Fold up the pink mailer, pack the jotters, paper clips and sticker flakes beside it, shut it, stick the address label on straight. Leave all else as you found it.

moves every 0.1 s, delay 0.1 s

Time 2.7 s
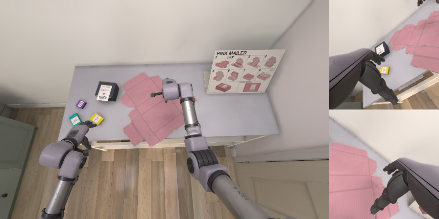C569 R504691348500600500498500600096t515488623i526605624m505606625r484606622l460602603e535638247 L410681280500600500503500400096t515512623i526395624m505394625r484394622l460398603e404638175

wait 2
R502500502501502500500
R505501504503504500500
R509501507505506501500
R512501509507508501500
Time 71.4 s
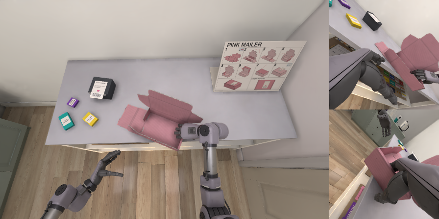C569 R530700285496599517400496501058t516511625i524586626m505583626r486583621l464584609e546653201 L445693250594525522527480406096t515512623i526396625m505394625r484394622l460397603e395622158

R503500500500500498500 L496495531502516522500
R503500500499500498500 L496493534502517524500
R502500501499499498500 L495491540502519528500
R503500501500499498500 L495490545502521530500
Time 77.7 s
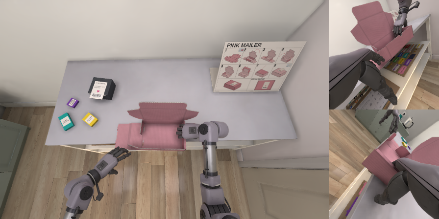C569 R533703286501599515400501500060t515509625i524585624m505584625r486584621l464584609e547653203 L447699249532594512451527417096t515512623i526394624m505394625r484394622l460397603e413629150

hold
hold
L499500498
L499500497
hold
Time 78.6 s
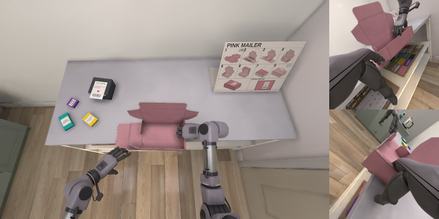C569 R533702286501599516400501500060t515509625i524584625m505584625r486584621l464584609e547653203 L446699250532594511450527417096t515512623i526394624m505394625r484394622l460397603e412629151

L497500527500502500500
L502501525500502500500
L508501525500503500500
L513502523499503499500
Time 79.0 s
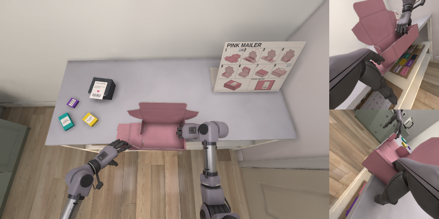C569 R533702286501599515400501500060t515509625i524584625m505584625r486584621l464584609e547653203 L447700262533594510448527419096t515512623i526394624m505394625r484394622l460397603e415637161

L519502520497505495500
L523502516494507490500
L525502512492508488500
L526502507491508487500
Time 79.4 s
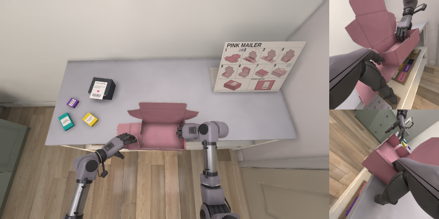C569 R533702286501599515400501500060t515509625i524584625m505584625r486584621l464584609e547653203 L456700269544590500444527422096t515512623i526395625m505394625r484394622l460397603e422645173

L527502499491507488500
L527501492491506490500
Ri500499502 L527501485494504494500
L524501481
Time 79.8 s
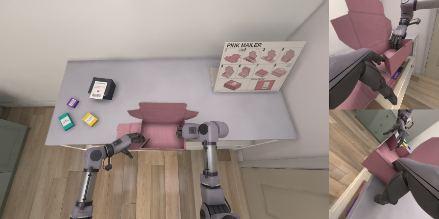C569 R533702286501599515400501500060t515509625i524584626m505584625r486584621l464584609e547653203 L468700267555582486441527424096t515512623i526395625m505394625r484394622l460397603e430649178

L515501484i500498499
L505497493
Ri500498500 L497482502
L494467505499499499500
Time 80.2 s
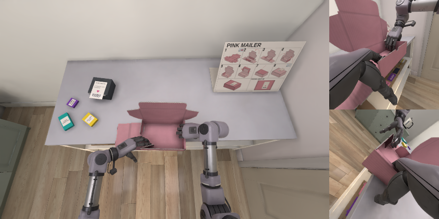C569 R534702286501599515400501500060t515509625i524584626m505584625r486584621l464584609e547653203 L471698264555582486441527424096t515512623i526393624m505394625r484394622l460397603e433649174

L488463502497495496500
Ri500498500 L483469495493490492500i500501500
L478482486489483487500i500501501
L475493481486478484500
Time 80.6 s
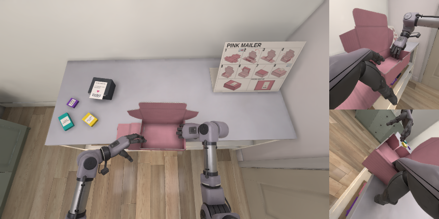C569 R533702286501599515400501500060t515509625i524584625m505584625r486584621l464584609e547653203 L466685263565575487455525414096t515512623i526394624m505394625r484394622l460397603e418643169

L473498478485475482500
L473499478485475481500
L475502479485476480500
L477507479485477479500
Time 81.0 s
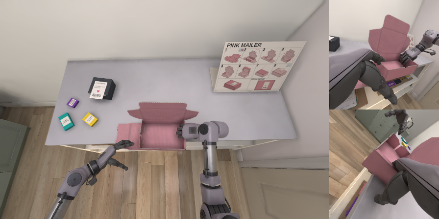C569 R533702286501599515400501500060t515509625i524584625m505584625r486584621l464584609e547653203 L456683255585553500492512401096t515512623i526394624m505394625r484394622l460397603e399626159

L479514478485479478500
L481519479486481477500
L482521480488481475500
L482522481488481474500
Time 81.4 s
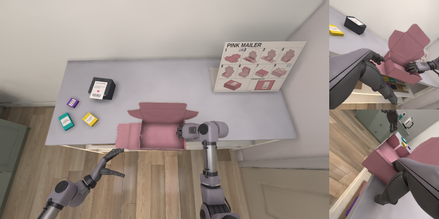C569 R533702286501599515400501500060t515509625i524584625m505584625r486584621l464584609e547653203 L448689248595525518521489403096t515512623i526394624m505394625r484394622l460397603e395621157

L485531486491485479500
L490541493494491487500
L495546499496495493500
Ri500499502 L498542502
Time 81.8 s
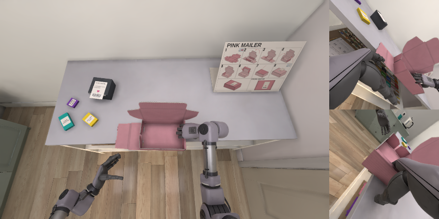C569 R533702286501599515400501500060t515509625i524584625m505584625r486584621l464584609e546653203 L443702245595507531532475409096t515512623i526394624m505394625r484394622l460397603e403628158

L499526502
L500510499
hold
hold
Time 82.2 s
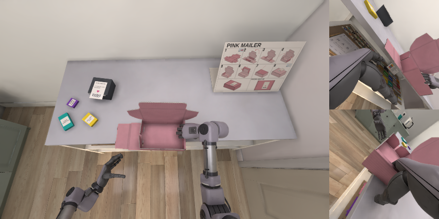C569 R534702286501599515400501500060t515509625i524584626m505584625r486584621l464584609e547653203 L443711246595506532533473409096t515512623i526394624m505394625r484394622l460397603e409636164

R502517495 L500501511500500500500
R502518495 L500502523
Ri500499500 L500502530
L499499526
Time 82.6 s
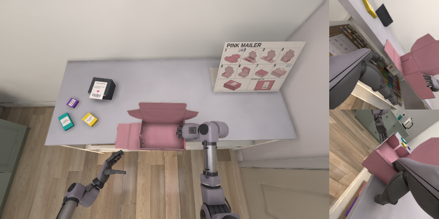C569 R533702286500599515400500500060t515509625i524584626m505584625r486584621l464584609e547653203 L443711254595506532532474409096t515512623i526394624m505394625r484394622l460397603e410639168

L499487515
L500473505
L503465499
L506463501
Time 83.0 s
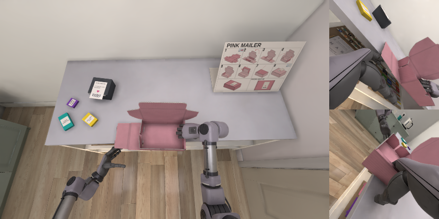C569 R533703286500599515400500500060t515509625i524584625m505584625r486584621l464584609e547653203 L444702259595507532532473409096t515512623i526394624m505394625r484394622l460397603e406635165

L510466501502501502500
L512470500505503504500
L510479499512507510500
L506489499519511517500
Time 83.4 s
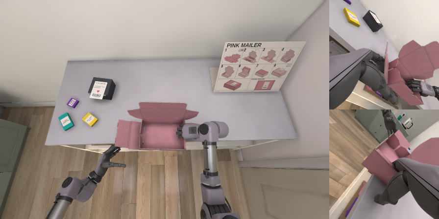C569 R533703286500599515400500500060t515509625i524584625m505584625r486584621l464584609e547653203 L448690259595511528530483406096t515512623i526395624m505394625r484394622l460397603e402630161

Ri500499502 L503495500522514520500
L502497502523514519500
L503498505524515518500
L504499506524516516500
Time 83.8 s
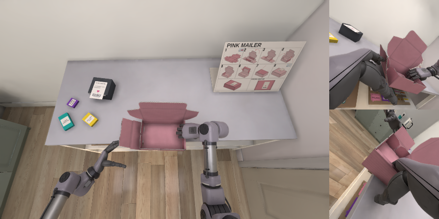C569 R533702286500599515400500500059t515509625i524584625m505584625r486584621l464584609e547653203 L449689260594529517513517402096t515512623i526395624m505394625r484394622l460397603e400630165

L504499508524516515500
Ri500500502 L505498509525517515500
Ri500500502 L506497511525517515500
Ri500501501 L506497513525517514500
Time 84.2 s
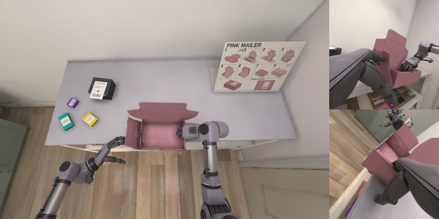C569 R533702286500599515400500500059t515509625i524583626m505584625r486584621l464584609e547653203 L452689264588546508480553418096t515512623i526395624m505394625r484394622l460397603e401636175

L507498515525517512500
Ri500501500 L508498516525518510500
L509498518525519510500
L510498518525519510500
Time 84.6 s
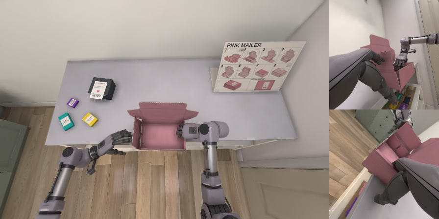C569 R533702286500599515400500500060t515509625i524584626m505584625r486584621l464584609e547653203 L455688271582557506452573451096t515512623i526395624m505394625r484394622l460397603e405642188

L510497517523517509500
L509496514519515507500i500499499
L506497508511509505500
L502499502504503502500
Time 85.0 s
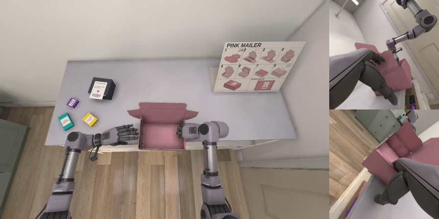C569 R534702286500599515400500500060t515509625i524584625m505584625r486584621l464584609e547653203 L459687278577564506438576483096t515512623i526395624m505394625r484394622l460397603e411646199

hold
Li500502500
Li500503501
Li499506502
Li499508503
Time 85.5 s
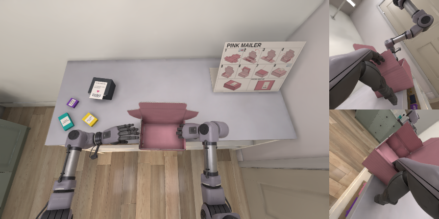C569 R533702286500599515400500500060t515509625i524584625m505584625r486584621l464584609e547653203 L459687278577564506438576484096t515512623i526396624m505394625r484394622l460397603e411646200

hold
hold
Li500498499
Li501492498
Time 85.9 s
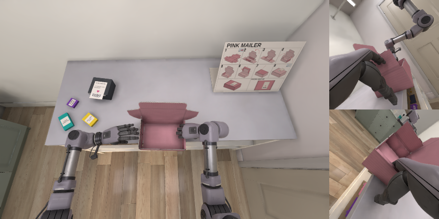C569 R533702286500599515400500500060t515509625i524584625m505584625r486584621l464584609e547653203 L459687278577564506438576483096t515512623i525404627m505394625r484394622l460397603e411646199

Li501492498
Li501494498
Li500496498
hold
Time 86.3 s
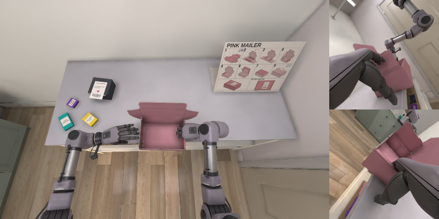C569 R533702286500599515400500500060t515509625i524584625m505584625r486584621l464584609e547653203 L459687278577564506438576483096t515512623i526396625m505394625r484394622l460397603e411646199

Li500497499
hold
hold
hold
L511498502504505502500i500501500
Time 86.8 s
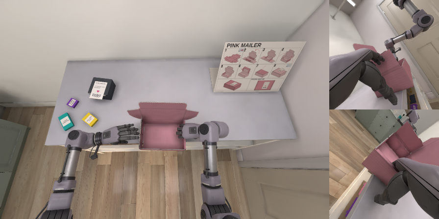C569 R533702286500599515400500500060t515509625i524584625m505584625r486584621l464584609e547653203 L459687278577564506438576483096t515512623i526393624m505394625r484394622l460397603e411646199

L522497506508509504500i500502500
L529500508507509509500i500503501
L528506507502507514500i500501501m500498500
Ri500501501 L524511506499506520500i500499500
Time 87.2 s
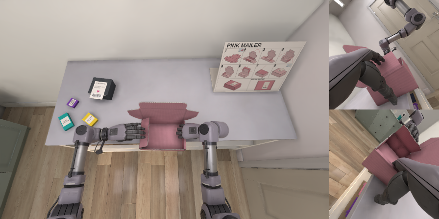C569 R533702286500599515400500500060t515509625i524584625m505584625r486584621l464584609e547653203 L468688281569572503428569497096t515512623i526396624m505395625r484394622l460397603e421650204

L517513506499505524500m500498500
L508512504500504526500
L503511502500503527500i500499500
L499510501499501526500
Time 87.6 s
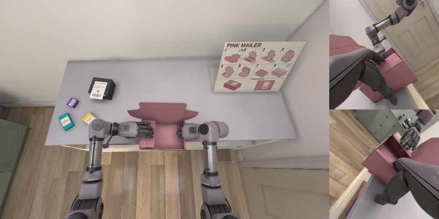C569 R533703286500599515400500500060t515509625i524584625m505584625r486584621l464584609e547653203 L472693283541591499409541502096t515512623i526394624m505393625r484394622l460397603e437653208

L497508500499500524500
L496506499498500520500
L496505498498501518500i500501500
L495506497497501517500m500501501
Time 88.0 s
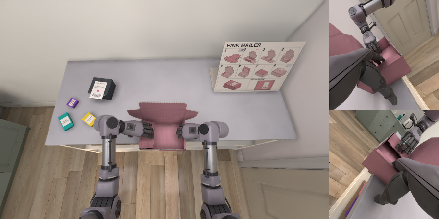C569 R533703286500599515400500500060t515509625i524584625m505584625r486584621l464584609e547653203 L470696284513599497401513502096t515512623i526393624m505392625r484394622l460397603e451653210

L496505497497500516500m500502501
L497504497498500510500i500502500
hold
hold
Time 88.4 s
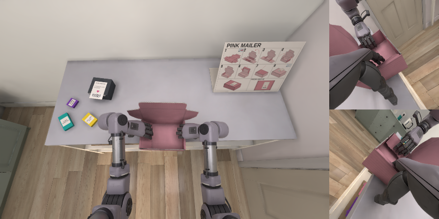C569 R534703286500599515400500500060t515509625i524585625m505584625r486584621l464584609e547653203 L468697284499600495400499502096t515512623i526395624m505393625r484394622l460397603e459652211

L498501497499500501500
Ri500500501 Lm500502500
Li500503501
L499502498i499505502
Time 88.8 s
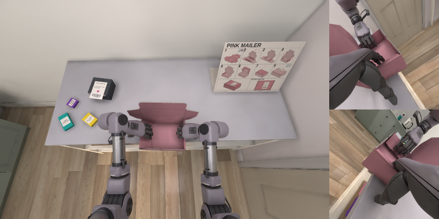C569 R534703286500599515400500500060t515509625i524585625m505584625r486584621l464584609e547653203 L468697283499600495400499502096t515512623i526395624m505393625r484394622l460397603e459652212

Li499507503
Li499508503m500502501
Li499508502
Li499507501m500499500
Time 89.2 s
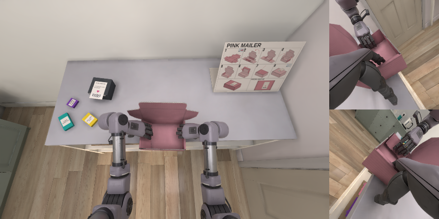C569 R534703286500599515400500500060t515509625i524585625m505584625r486584621l464584609e547653203 L468697283499600494400499502096t515512623i525400626m505395626r484394622l460397603e459652212

Ri500499502
hold
Li499506502
Ri500499501 Li499507502
hold
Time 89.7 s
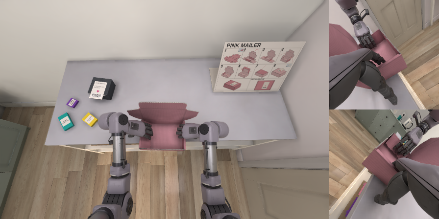C569 R534702286500599515400500500060t515509625i524584626m505584625r486584621l464584609e547653203 L468697283498600494400499502096t515512623i525400626m505394625r484394622l460397603e459652212

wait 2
Li500505501
Li500504501
hold
Ri500499500
Lt499512496i500499500m500508500r501506500l501505503
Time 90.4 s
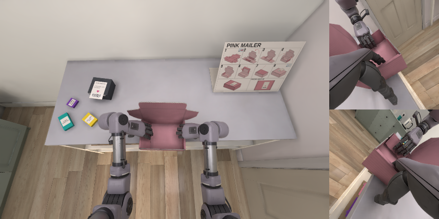C569 R533702286500599515400500500060t515509625i524584626m505584625r486584621l464584609e547653203 L468697283498600494400498502096t515512623i525401626m505394625r484394622l460397603e459652212

Lt500502500i500498499m500519501r501514502l503512506
Lt502490502m500519500r502519503l503515506
Lt503475504i501495498m500498499r502517502l503515505
Lt504467505i501494498m500492499r500503499l503513503
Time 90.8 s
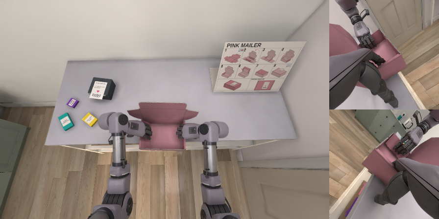C569 R534703286500599515400500500060t515509625i524585625m505584625r486584621l464584609e547653203 L468697283498600494400499502090t515510623i525403627m505407626r485408624l463411609e459652212

Ri500498502 Lt506456501i499510502m500494500r500496498l502511502
Lt506458494i498519503m500516500r500502498l502508501
Ri500498502 Lt505463490i498519502m500517500r502517499l502510501
Lt503477491i498519501m500510503r501515501l502511501
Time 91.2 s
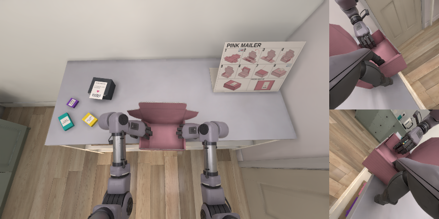C569 R534703286500599515400500500060t515509625i524585625m505584625r486584621l464584609e547653203 L469697283498600495400498502032t522459624i524414629m505410626r485410622l465422611e459652212

L498500498t503482490i498519499m500508503r501511502l502509500
Lt503479489i498519499m500509503r501509502
Lt503475486i498519498m500513500r501509502
Ri500498501 Lt504470483i498519498m500514499r501511501
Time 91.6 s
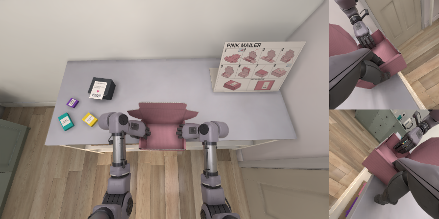C569 R533702286500599515400500500060t515509625i524584625m505584625r486584621l464584609e547653203 L468697283498600495400499503018t523454622i523422630m505420629r487423625l467427612e459652212

Lt504467480m500515498r501511500
Lm500515497
hold
Li499511498m500515496r500506499
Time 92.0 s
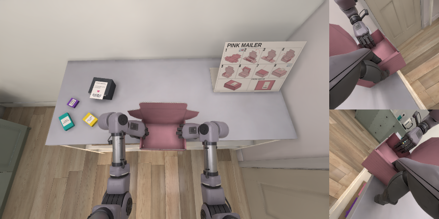C569 R533702286500599515400500500059t515509625i524583625m505584625r486584621l464584609e547653203 L468697283498600495400498503004t524449621i522430629m505430629r487430626l467430611e459652212

L502500499501499499500i499513498m500514497r501507499
Ri500501502 L501501498504499497500i499514497r501508499
L501501498506499495500i499515497r501508499l501503500
Ri500501501 L501501498507499494500r501509499l501504500
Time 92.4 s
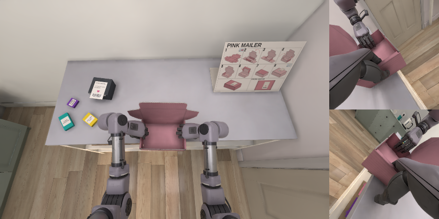C569 R533702286500599515400500500059t515509625i524583626m505584625r486584621l464584609e547653203 L468697283501600498400501503003t524449621i522431629m505431630r487431626l467431611e457653210

L500501498507500494500
L500502498508499494500
Ri500502501 L501502498508499494500
L501502498508499493500
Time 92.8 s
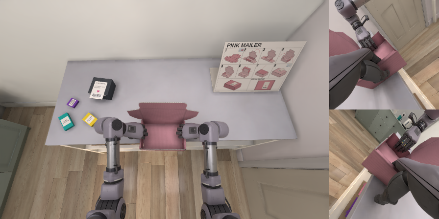C569 R533702286500599515400500500059t515509625i524583625m505584625r486584621l464584609e547653203 L467698283509599507400509505002t524449621i522431629m505431630r487431627l467431612e452653205

Ri500502501 L501503498508499493500
L500504498509498493500
L500504497509498494500
Ri500502501 Lm500511496
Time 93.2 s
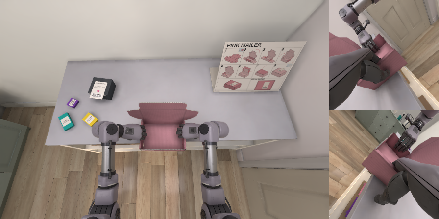C569 R533703286500599515400500500060t515509625i524584625m505584625r486584621l464584609e547653203 L467698283516597515401516506002t525449621i522431629m505432630r487432627l467430612e447654201

hold
L501504498503499497500
hold
hold
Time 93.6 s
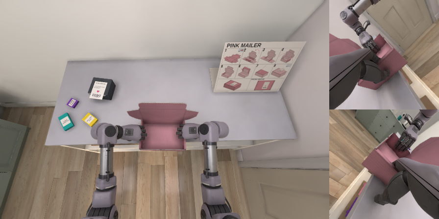C569 R533703286500599515400500500060t515509625i524584625m505584625r486584621l464584609e547653203 L467698283517597516402516507002t525449621i522431629m505432630r487432627l467430612e446654201

L501503498499498500500
L501503499495498503500
L502503499493498505500
L502503500491497506500
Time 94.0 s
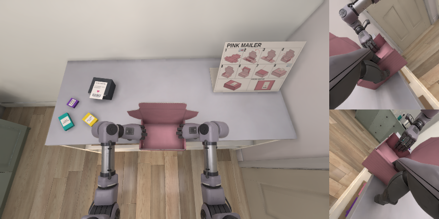C569 R533702286500599515400500500060t515509625i524584625m505584625r486584621l464584609e547653203 L467698283513599511401512506002t525449620i522431629m505432630r487432627l467431612e450654205

L502503500490497506500
L502504500489497506500
L501508500489498505500
L501511500489498504500
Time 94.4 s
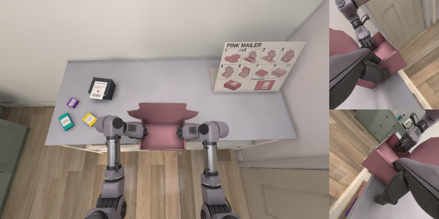C569 R533702286500599515400500500060t515509625i524584625m505584625r486584621l464584609e547653203 L468698284504600498400504504003t525449621i522431629m505432630r487432627l468432612e455653211

L501511499492498503500
hold
hold
R501505496 L500506497
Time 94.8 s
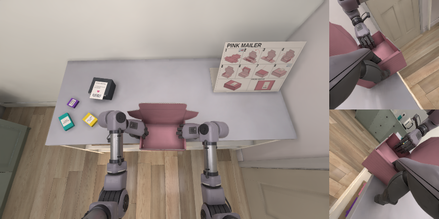C569 R533703286500599515400500500059t515509625i524584625m505584625r486584621l464584609e547653203 L468698284503600490400503505002t526449621i522431629m505432629r487432627l468432612e455652214

R499495497500500496500 L499503497
R493491495501500501500 L499502497
R489490496503501507500
R491495497502501506500i500499500 Lt500475483i499517497
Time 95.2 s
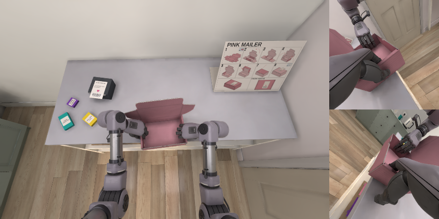C569 R532700285499599516400499500061t515509625i524586626m505584625r486584621l464584609e545653201 L467698283502599490400503503000t527447620i522429629m505434628r488438626l468434611e455652214

R497499499i500498499 Lm500508498r501506499
Lr501507499
Lt499475483r501508499
hold
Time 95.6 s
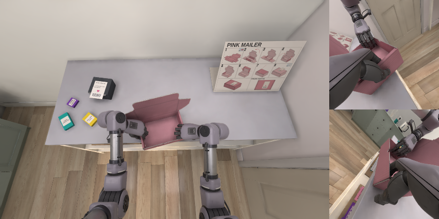C569 R530699284495598517400495501060t515509625i524584625m505584625r486584621l464584609e546653201 L468698283502599490400502503000t527448620i522430629m505434628r488440626l468435611e456652214

hold
R500502500
R499502501i500501500
R499502501
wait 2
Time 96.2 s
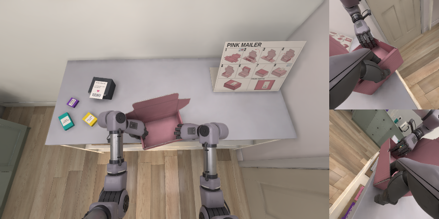C569 R530699285495598517400495501060t515509625i524584625m505584625r486584621l464584609e545653201 L468698283502599490400502503000t527448620i522430629m505435628r488440626l468435611e456652214

hold
B501503500
B506514500
B512527500
B515535500
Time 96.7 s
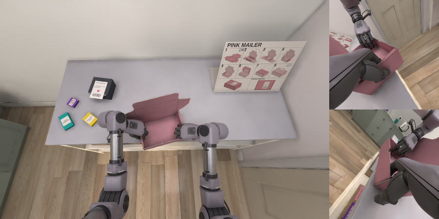C569 R530699284496598517400495501060t515509625i524585625m505584625r486584621l464584609e543653202 L468698283502599490400503503000t527448620i522430629m505435628r488440626l468435611e454652215

Ri500499500 B514532501
B509521500
hold
hold
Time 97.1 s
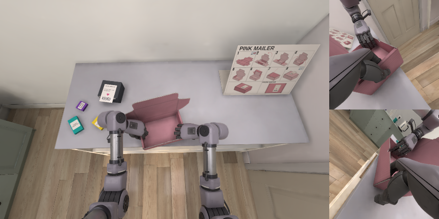C569 R529700285495598517400495501060t515509625i524584625m505584625r486584621l464584609e546653201 L467698283502599490400502503000t527448620i522430629m505435628r488440626l468435611e456652214

hold
hold
hold
R500500500 L500500501500500500500
